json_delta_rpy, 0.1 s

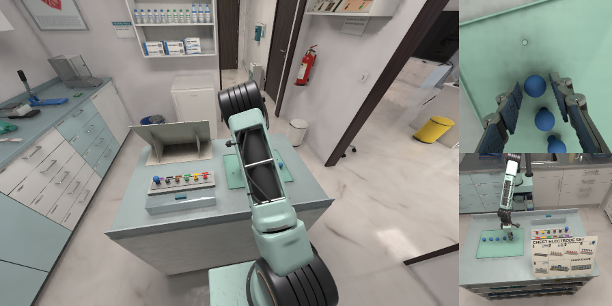R 578 -47 909, -1 -1 -100, 100 0 -1, 42. Base. Camera 2 122 1571, 72 -11 -68, -16 -99 0

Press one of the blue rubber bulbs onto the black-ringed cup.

{"arm": {"position": {"x": -0.1, "y": 0.1, "z": -2.2}}}
